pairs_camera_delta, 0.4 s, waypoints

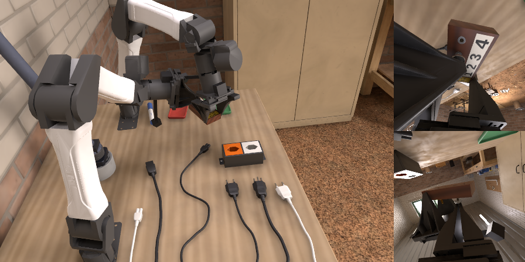R -1 -92 917, 95 -8 30, -28 -63 72, 3. L 44 -44 904, 24 88 41, 84 -40 36, 49. Camera 617, -8 -80 -59

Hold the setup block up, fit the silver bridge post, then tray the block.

R: position x=+1 y=+4 z=+3 rotation rx=-0.8 ry=+0.3 rz=-0.4 grip=-3 | L: position x=+1 y=-2 z=-4 rotation rx=-0.2 ry=+0.4 rz=-0.5 grip=-10
